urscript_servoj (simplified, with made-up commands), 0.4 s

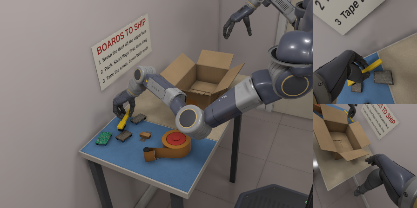R joints 85 64 -51 100 86 -98 -30, 402 -395 216, 0 0 -100, 82 57 0, 96, tips 15 -12 123, 21 106 124, 4 106 125, -13 107 122, -28 104 102. L joints 22 61 -61 57 27 -67 41, 691 192 54, 0 1 -100, -98 -21 0, 11, tips 15 -32 124, 21 -58 126, 4 -58 125, -13 -57 122, -28 -55 109. Torso joints 555. Base. Camera 14 971 788, 46 -69 -57, -86 -50 -9
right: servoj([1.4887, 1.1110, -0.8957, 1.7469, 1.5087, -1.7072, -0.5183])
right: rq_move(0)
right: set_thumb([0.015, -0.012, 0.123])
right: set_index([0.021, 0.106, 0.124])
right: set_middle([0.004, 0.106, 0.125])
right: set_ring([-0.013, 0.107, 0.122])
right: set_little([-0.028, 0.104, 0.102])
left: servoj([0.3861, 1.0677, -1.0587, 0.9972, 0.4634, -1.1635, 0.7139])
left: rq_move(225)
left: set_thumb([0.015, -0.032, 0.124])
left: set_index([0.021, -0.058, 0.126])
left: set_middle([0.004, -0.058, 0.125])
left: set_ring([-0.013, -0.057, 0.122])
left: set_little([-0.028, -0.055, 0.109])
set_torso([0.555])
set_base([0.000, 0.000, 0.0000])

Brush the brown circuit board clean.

right: servoj([1.4884, 1.1118, -0.8950, 1.7473, 1.5094, -1.7075, -0.5173])
left: servoj([0.2267, 1.0632, -1.0783, 0.9834, 0.3669, -1.2473, 0.9477])
left: rq_move(255)
left: set_thumb([0.015, -0.047, 0.119])
left: set_index([0.020, -0.049, 0.123])
left: set_middle([0.004, -0.055, 0.124])
left: set_ring([-0.013, -0.054, 0.121])
set_base([0.000, 0.000, -0.0004])
